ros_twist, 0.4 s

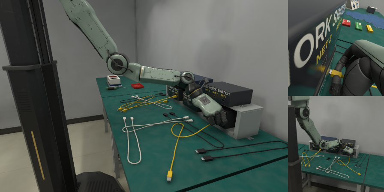R 758 -154 842, 41 7 -91, 21 -98 2, 1, tips 21 42 129, 24 69 131, 8 54 76, -14 52 67. Base. Camera 358 -837 1211, 6 95 -30, 100 -7 -2

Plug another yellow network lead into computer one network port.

twist: {linear: {x: 0.015, y: 0.005, z: 0.000}, angular: {x: 0.00, y: 0.00, z: 0.00}}
gripper: {position: 0.000}
thumb: {thumb_x: -0.003, thumb_y: 0.000, thumb_z: 0.000}
index: {index_x: 0.000, index_y: 0.000, index_z: 0.000}
middle: {middle_x: 0.000, middle_y: 0.000, middle_z: 0.000}
ring: {ring_x: 0.000, ring_y: 0.000, ring_z: 0.000}
cmd_vel: {linear: {x: 0.000, y: 0.000}, angular: {z: 0.000}}
